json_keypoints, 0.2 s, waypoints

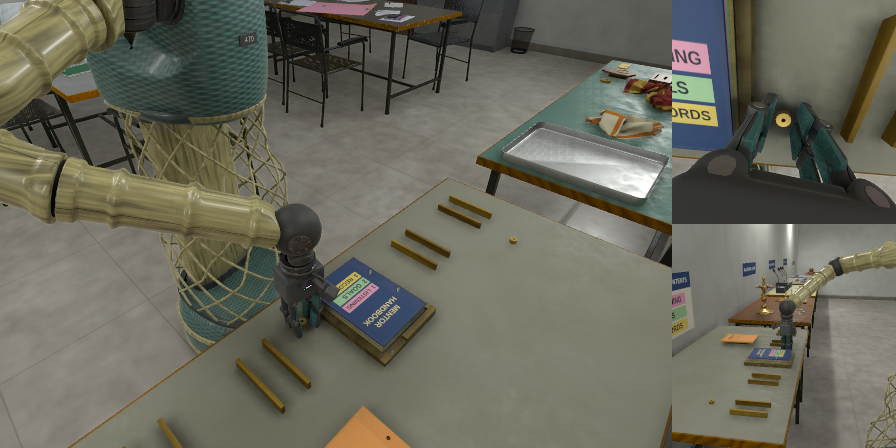R 629 -376 20, 0 0 -100, -35 -94 0, 29. Base. Camera 964 -765 653, -43 66 -61, 84 55 0
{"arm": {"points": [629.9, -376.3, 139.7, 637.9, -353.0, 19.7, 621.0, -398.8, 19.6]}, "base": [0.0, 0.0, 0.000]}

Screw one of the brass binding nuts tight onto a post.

{"arm": {"points": [627.3, -376.0, 140.7, 632.3, -366.3, 20.7, 625.4, -385.1, 20.6]}, "base": [0.0, 0.0, 0.001]}
